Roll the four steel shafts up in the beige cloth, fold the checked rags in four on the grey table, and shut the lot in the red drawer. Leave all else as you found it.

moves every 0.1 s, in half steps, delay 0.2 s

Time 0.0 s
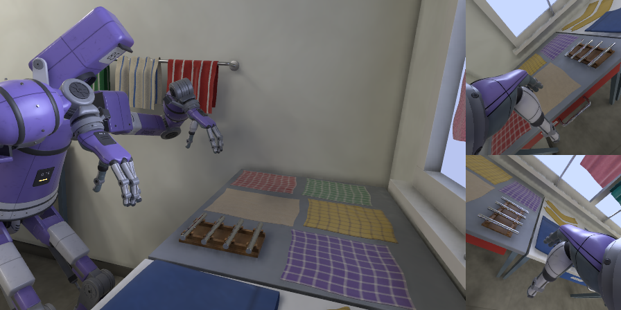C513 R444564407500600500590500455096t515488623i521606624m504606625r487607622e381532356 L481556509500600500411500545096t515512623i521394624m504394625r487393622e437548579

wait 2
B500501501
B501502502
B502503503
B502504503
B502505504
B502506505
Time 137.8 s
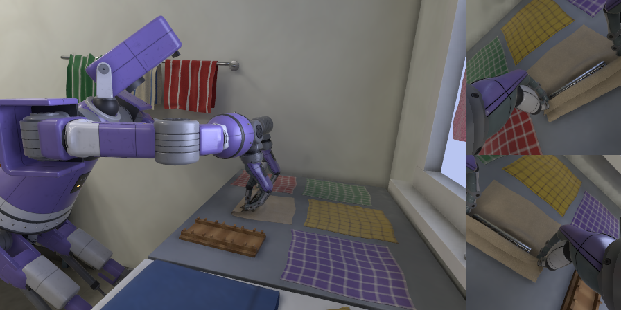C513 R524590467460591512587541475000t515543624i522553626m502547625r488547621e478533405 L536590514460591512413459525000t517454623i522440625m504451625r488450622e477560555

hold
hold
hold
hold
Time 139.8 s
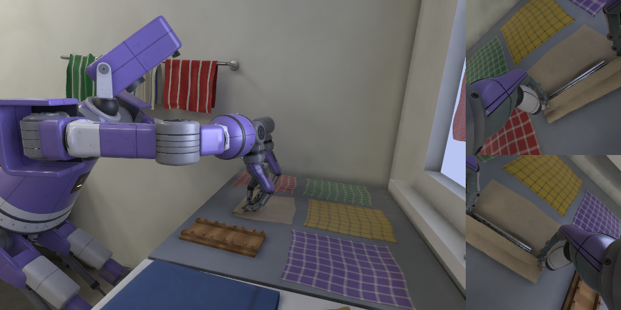C513 R524590467460591511587542475000t515543624i522553626m502547625r488547621e478533406 L537590514460591512413458525000t517454623i522440625m505451625r488450622e477560555

hold
hold
hold
hold
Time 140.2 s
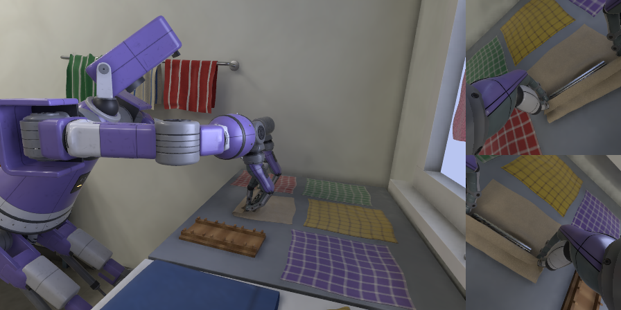C513 R524590467460591511587542475000t515543624i522553626m502547625r488547621e478533406 L537590514460591512413458525000t517454623i522440625m505451625r488450622e477560555

hold
hold
hold
hold
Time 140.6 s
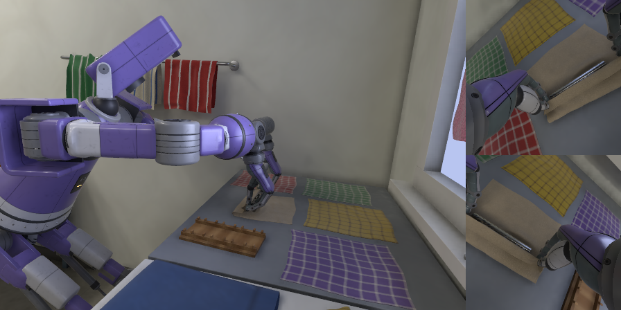C513 R524590467460591511587542475000t515543624i522553626m502547625r488547621e478533406 L537590514460591512413458525000t517454623i522440625m505451625r488450622e477560555

hold
Rt503524489i498484493m502495497r499502501
R500500500500500497500t501506496i499501499m501507500r499510501
R500500500500500494500t500484500i500515499m501522501r499525502
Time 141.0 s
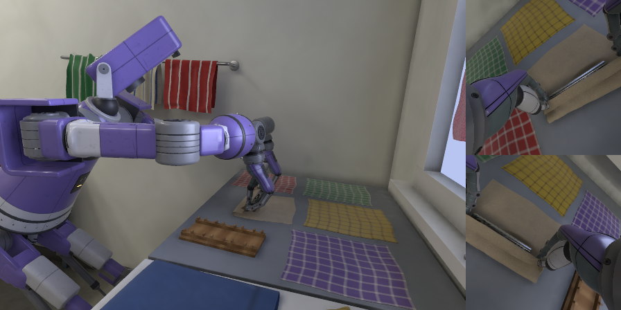C513 R524590467460591511587542475000t515543624i522554626m502547625r488547622e478533406 L537590514460591512413458525000t517454623i522440625m505451625r488450622e477560555

R501500499498500493500t499477501i500519499m501525500r499524500
R500500500497500494500t499475501i500518499m501520500r501517499
R500500500497500494500t500487500i500509500
R500500500499500496500t500496500
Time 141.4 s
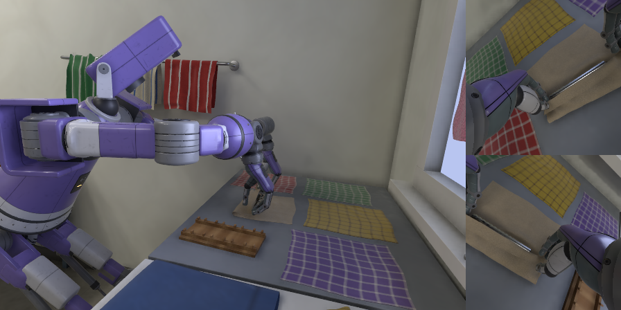C513 R524590467463592510589538474033t515523625i521572625m504571625r487573622e478533405 L537590514460591512413458525000t517454623i522440625m505451625r488450622e477560555

R501500499500500494500
R501500499500500494500
R500498500497500494500
R500498500497500494500
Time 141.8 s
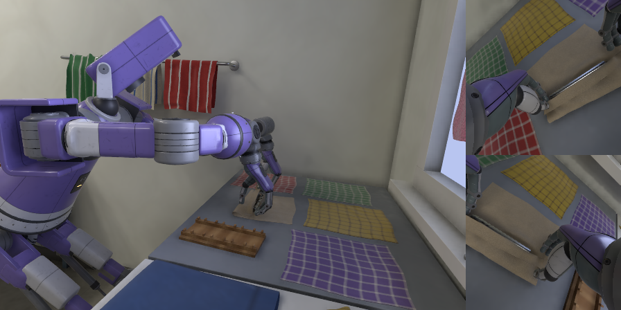C513 R525590467467594510590534474040t515519625i521575625m504575625r488575622e477533404 L537590514460591512413458525000t517454623i522440625m505451625r488450622e477560555

R500500500499500496500
R501500499500500494500
R501500501500500494500
hold
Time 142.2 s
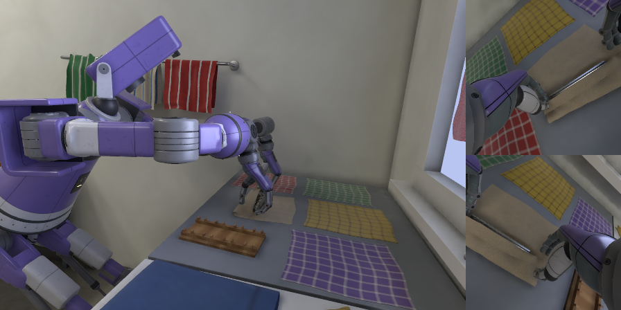C513 R525590467471595509591531474040t515519625i521575625m504575625r488575622e477532404 L537590514460591512413458525000t517454623i522440625m505451625r488450622e477560555

R500500500
hold
R500500500
hold
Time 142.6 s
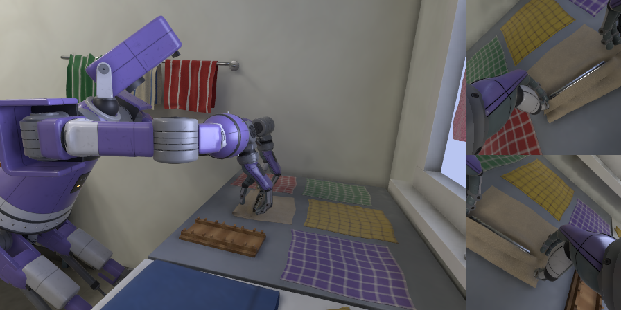C513 R525590467472596508592529474040t515519625i521575625m504575625r488575622e477532404 L537590514460591512413458525000t517454623i522440625m505451625r488450622e477560555

hold
hold
hold
hold
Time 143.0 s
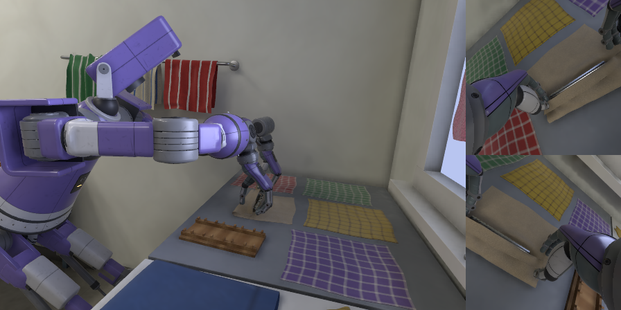C513 R525590467472596509592529474040t515519625i521575625m504575625r488575622e477532404 L537590514460591512413458525000t517454623i522440625m505451625r488450622e477560555

hold
hold
hold
hold
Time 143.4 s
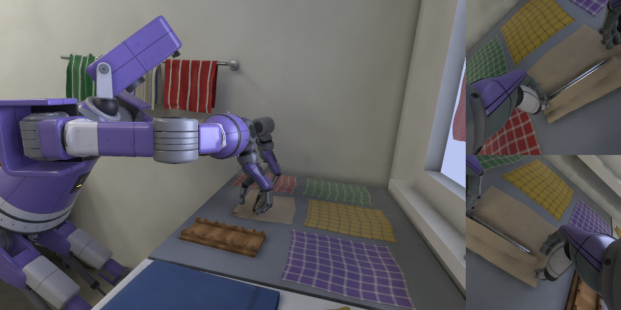C513 R525590467472596509592529474040t515519625i521575625m504575625r488575622e477532404 L537590514460591512413458525000t517454623i522440625m505451625r488450622e477560555

hold
hold
hold
hold
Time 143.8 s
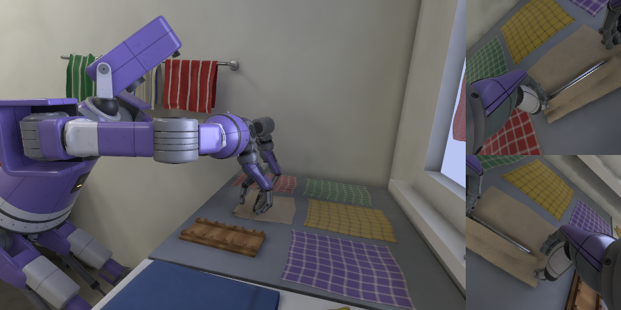C513 R525590467472596508592529474040t515519625i521575625m504575625r488575622e477532404 L537590514460591512413458525000t517454623i522440625m505451625r488450622e477560555

hold
hold
hold
hold
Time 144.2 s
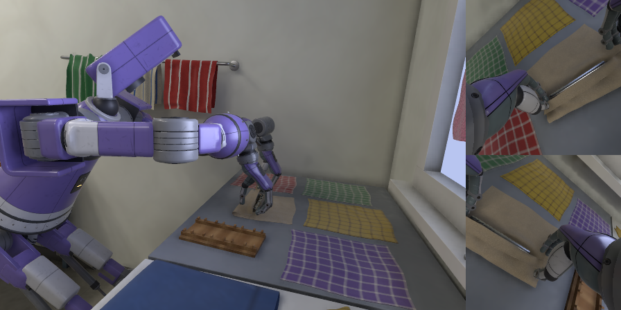C513 R525590467472596509592529474040t515519625i521575625m504575625r488575622e477532404 L537590514460591512413458525000t517454623i522440625m505451625r488450622e477560555

hold
hold
hold
hold
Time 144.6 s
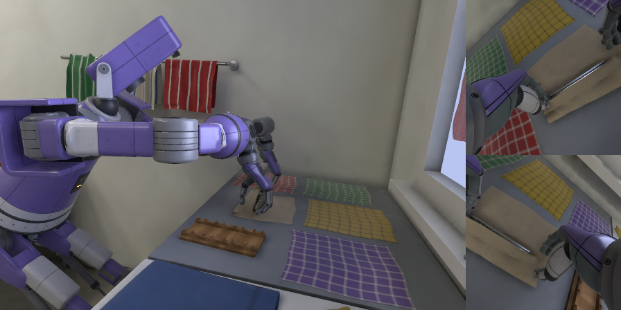C513 R525590467472596509592529474040t515519625i521575625m504575625r488575622e477532404 L537590514460591512413458525000t517454623i522440625m505451625r488450622e477560555

hold
hold
hold
hold
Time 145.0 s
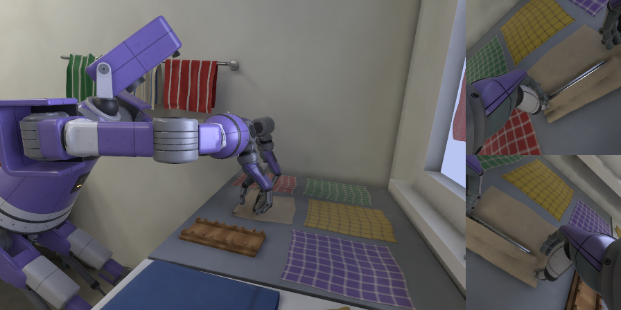C513 R525590467472596509592529474040t515519625i521575625m504575625r488575622e477532404 L537590514460591512413458525000t517454623i522440625m505451625r488450622e477560555

hold
hold
hold
hold
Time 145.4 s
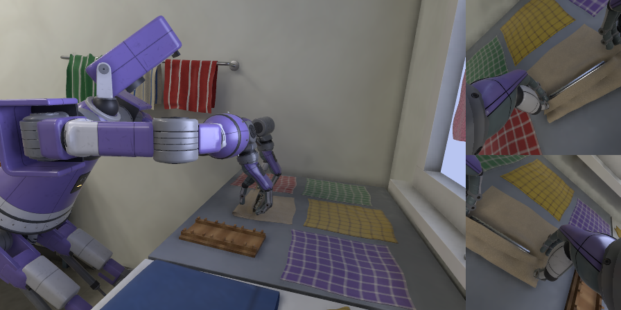C513 R525590467472596509592529474040t515519625i521575625m504575625r488575622e477532404 L537590514460591512413458525000t517454623i522440625m505451625r488450622e477560555

hold
hold
hold
hold
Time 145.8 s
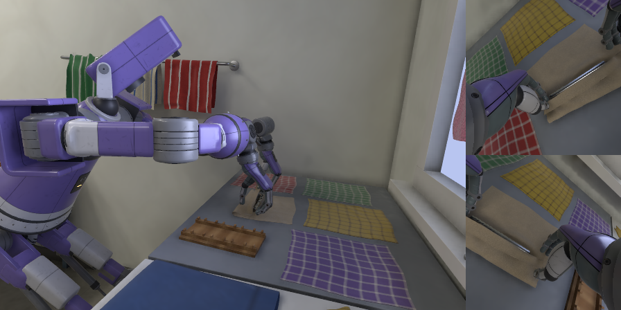C513 R525590467472596509592529474040t515519625i521575625m504575625r488575622e477532404 L537590514460591512413458525000t517454623i522440625m505451625r488450622e477560555

hold
hold
hold
hold
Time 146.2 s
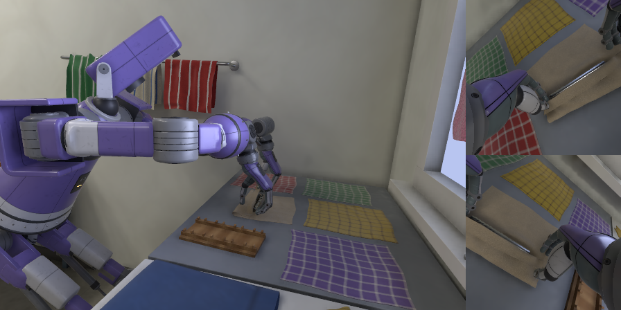C513 R525590467472596509592529474040t515519625i521575625m504575625r488575622e477532404 L537590514460591512413458525000t517454623i522440625m505451625r488450622e477560555

hold
hold
hold
hold
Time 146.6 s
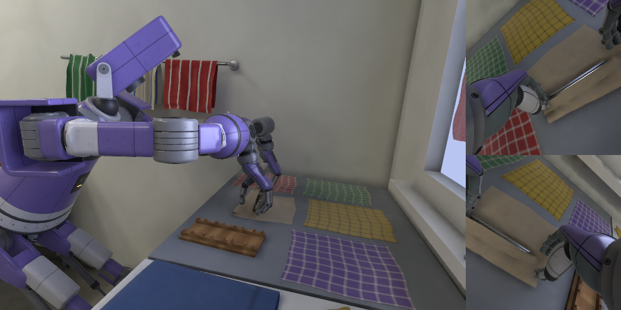C513 R525590467472596509592529474040t515519625i521575625m504575625r488575622e477532404 L537590514460591512413458525000t517454623i522440625m505451625r488450622e477560555

hold
hold
hold
hold
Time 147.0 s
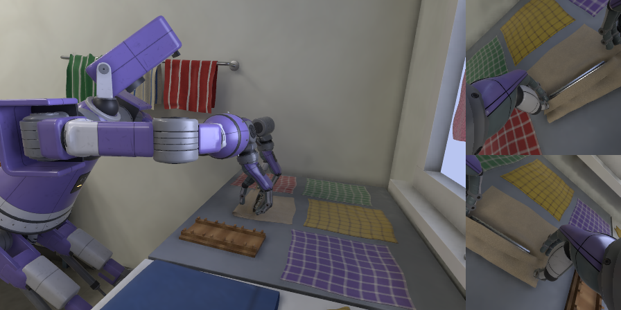C513 R525590467472596509592529474040t515519625i521575625m504575625r488575622e477532404 L537590514460591512413458525000t517454623i522440625m505451625r488450622e477560555

hold
hold
hold
hold
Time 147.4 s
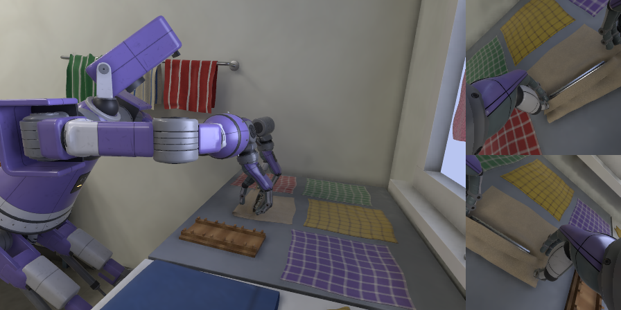C513 R525590467472596509592529474040t515519625i521575625m504575625r488575622e477532404 L537590514460591512413458525000t517454623i522440625m505451625r488450622e477560555

Lt501477489i498513495m500507496r500499500
L500500500500500497500t500491495i498505497m500498498r499492501
L500500500499500496500t498514501i499493500m500484501r499480501
L501500501497500494500t499522501i500487500m500479501r500479500
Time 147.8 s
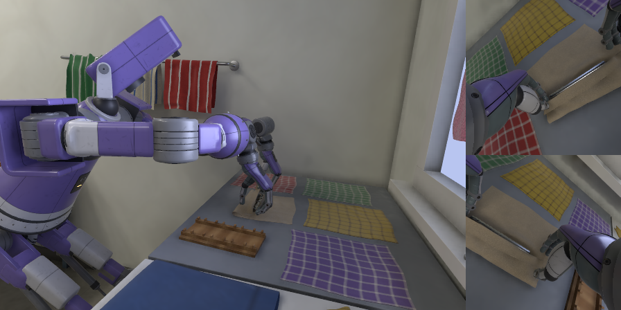C513 R525590467472596509592529474040t515519625i521575625m504575625r488575622e477532404 L537590514461591512412459525000t517453623i521439625m504451625r488448622e477560555

L501498501497500494500t498528502i500486501m500484500
L500500500499500496500t499518501i500492501m500488500r501492499
L499500499500500494500m500493500
L500500500498500493500t500502500
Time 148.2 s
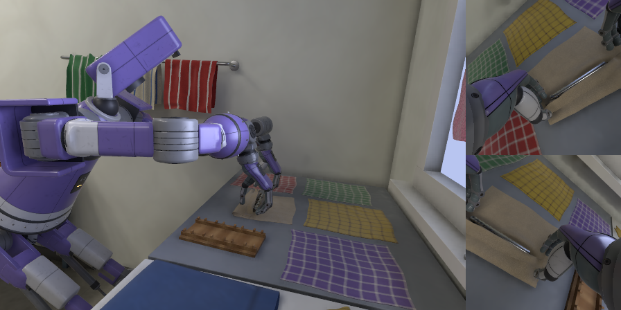C513 R525590467472596509592529474040t515519625i521575625m504575625r488575622e477532404 L537590514464593510411463526036t515479624i521426625m504430625r488427622e476561557

hold
L501500501499500496500
L501500499497500494500
L500500500498500493500
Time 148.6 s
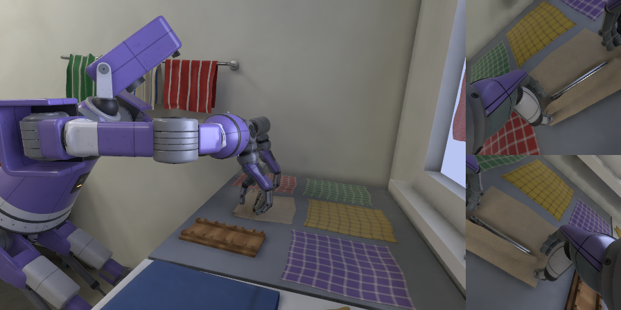C513 R525590467472596509592529474040t515519625i521575625m504575625r488575622e477532404 L537590514468594509410466526040t515481624i521426626m504425626r488425622e474562558

L500500500499500496500
L500500500499500496500
hold
hold
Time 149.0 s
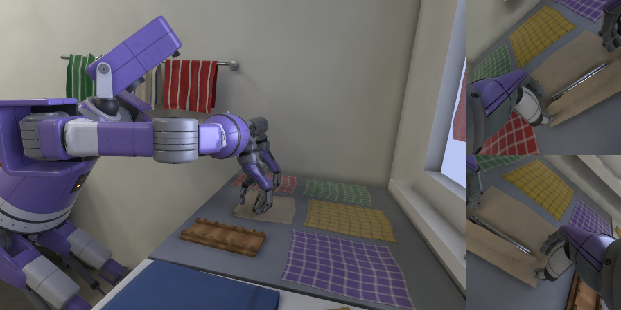C513 R525590467472596509592529474040t515519625i521575625m504575625r488575622e477532404 L538590514471595508408470527040t515481624i521426626m504425626r488425622e473562559

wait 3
R500500500497500497500 L499500499500500497500
R499500501497500494500 L497500500498500493500
R494500503497500489500 L494500503497500489500
R492500503497500486500 L492500503496500487500
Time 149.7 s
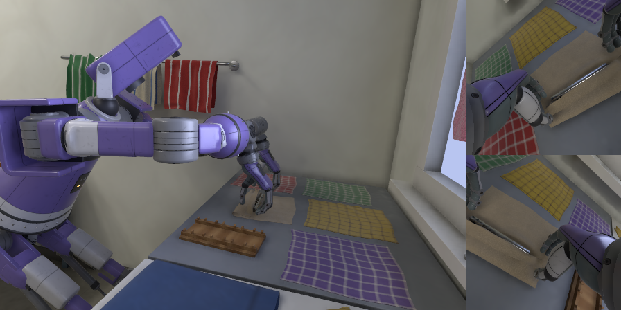C513 R525590467473596507592528473040t515519625i521575625m504575625r488575622e477532404 L537590514473596508408472527040t515481624i521426626m504425626r488425622e472563560

R492500503495500482500 L487500502494500483500
R493500504494500480500 L489500503494500480500
R492502506493500479500 L489502503494500477500e462504536
R492502506494500477500 L490504502494500477500
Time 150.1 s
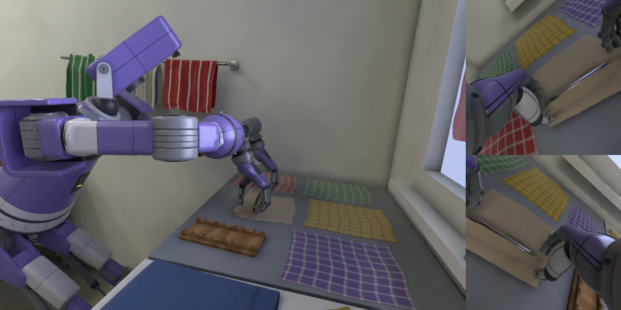C513 R524590468484599505595517473040t515519625i521575625m504575625r488575622e477531403 L536590514483599505405483527040t515481624i521426626m504425626r488425622e467565566

R493504504495500479500 L490504502493500479500
R494506503494500477500 L493506502493500479500
R497506503493500479500 L496506501494500477500
R499508501494500480500 L500506500494500480500
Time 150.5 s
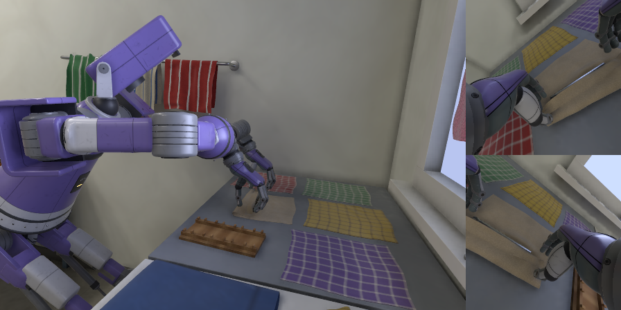C513 R523591468499600501596501472040t515519625i521575625m504575625r488575622e477530404 L535591515499600500404499528040t515481624i521426626m504425626r488425622e459566572

R506506500495500485500 L506506497495500485500
R513506496497500489500 L511504497497500489500
R517504494 L515504495
R517504494 L518502495
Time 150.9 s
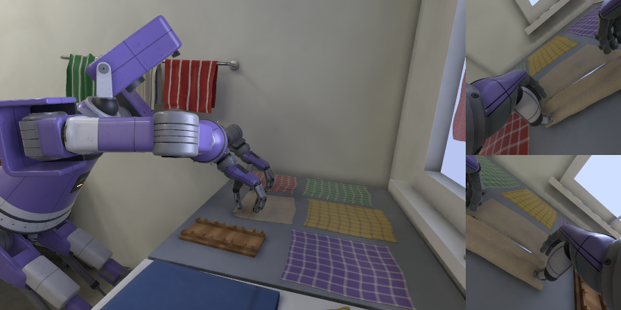C513 R524592469512599497595488473040t515519625i521574625m504575625r488575622e477530405 L536592514512599497405513528040t515481624i521426626m504425626r488425622e455567575

R517502494 L518500495
R518500495 L518500495
R518500495 L517502494
R518500495 L517502494
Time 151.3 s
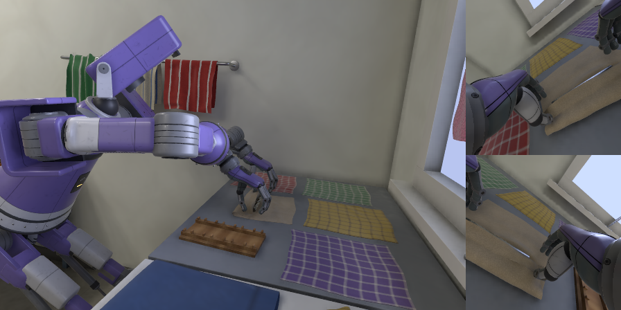C513 R528593467513599496595486473040t515519625i521574625m504575625r488575622e477530405 L539592514514599496405514528040t515481624i521426626m504425626r488425622e458568572

R517500494 L518500495
R517502494 L518502495
R517502494 L515502495
R517502497 L515502495
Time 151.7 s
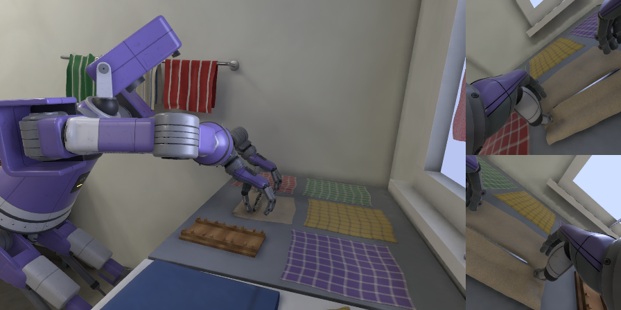C513 R531593466513599496595486473040t515519625i521574625m504575625r488575622e477531405 L543592512513599496405514528040t515481624i521426626m504425626r488425622e460569570

R517502497 L518502495
R515502495 L518502495
R517502494 L517502494
R517502494 L517502494
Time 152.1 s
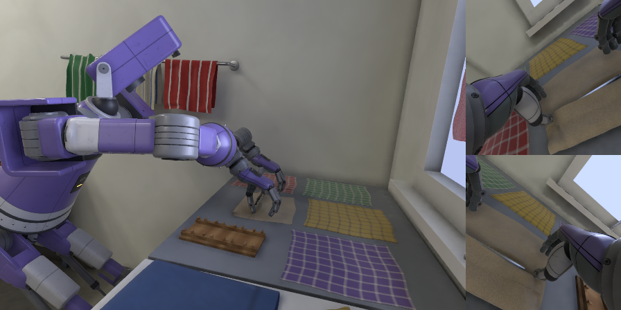C513 R535593465513599496595486473040t515519625i521574625m504575625r488575622e478531405 L546593511513599496405514528040t515481624i521426626m504425626r488425622e463569567

R515502495 L515502495
R514500497 L514502497
R510500498 L510502498
R506500500 L506502500
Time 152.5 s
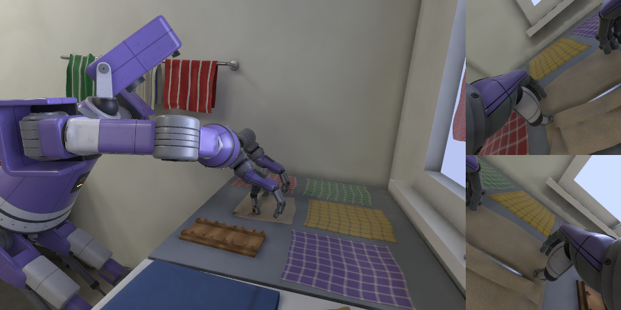C513 R538593464513599496595486473040t515519625i521574625m504575625r488575622e478532405 L550593510513599496405514528040t515481624i521426626m504425626r488425622e465570565

hold
L501500499
hold
hold
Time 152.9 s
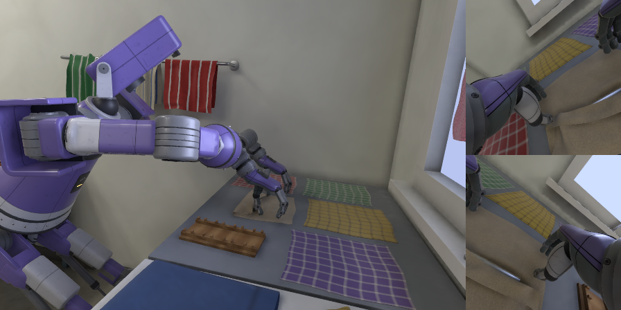C513 R539593464513599496595486473040t515519625i521574625m504575625r488575622e478532405 L551594510513599496405514528040t515481624i521426626m504425626r488425622e465570564

hold
R499496499 L500496500t500502500i500498500m500498500r500498500
R500492497 L501490499500500503500t500508500i500493500m500493500r500493500
R499482496500500503500 L503482497501500504500t500513500i500487500m500488500r500487500
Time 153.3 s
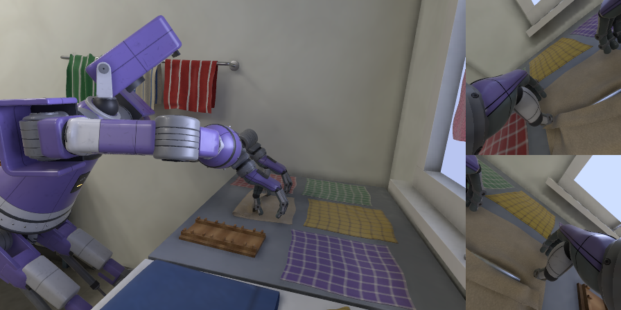C513 R539593464513599496595486473040t515519625i521574625m504575625r488575622e478532405 L551594510513599496405514528040t515481624i521426626m504425626r488425622e465570564

R497474494502500507500 L504474496503500506500t500516500i500484500m500484500r500485500
R493466490503500508500 L501468493502500507500t500513500i500487500m500487500r500487500
R487464485503500508500 L494466489502500507500
R476468479502500507500 L481472482502500507500
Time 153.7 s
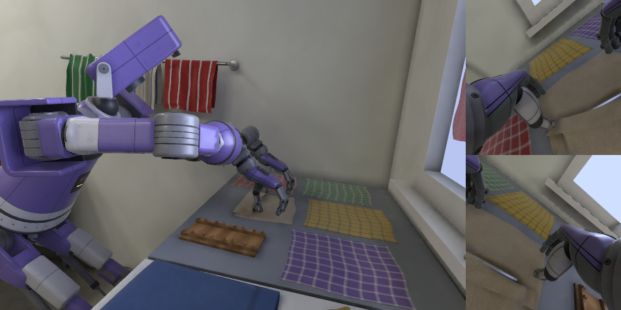C513 R539589463510599497596489473040t515519625i521574625m504575625r488575622e477529404 L551589509510599497405511528070t515495625i521410626m504410626r488410622e468568562

R466474475502500507500 L468480475502500507500
R461482474 L461490471
R460486470501500504500e485480463 L458494471501500504500e500496503
R458488471501500504500 L456498471501500504500
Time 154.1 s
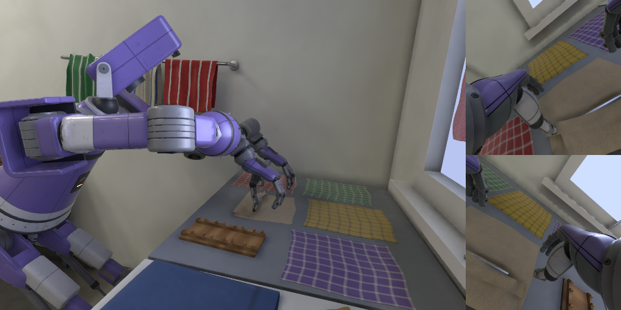C513 R533583459506600499596494473040t515519625i521574625m504575625r488575622e475525397 L547584506506600498404506528080t515501625i521406626m504406626r488405622e470566561

R460490472500500506500 L457498472501500504500
R460488472 L457500472501500504500
R460490472501500504500 L458498471501500504500
R457490472501500504500 L458502471501500504500
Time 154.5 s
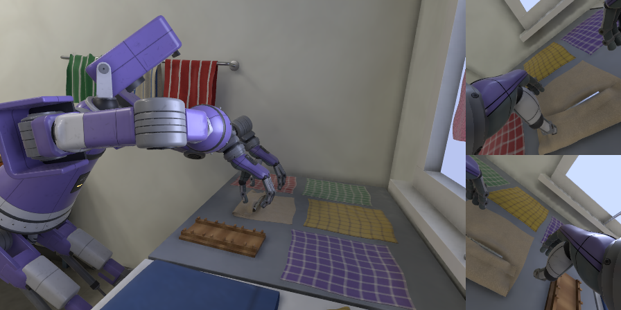C513 R524581453503600499596497473040t515519625i521574625m504575625r488575622e471522389 L538584500503600499404503528080t515501625i521406626m504406626r488405622e470566561

R459492474 L464506474
R457494478500500503500 L471512481500500503500
R459496482500500503500 L480516486
R460500487 L489520492
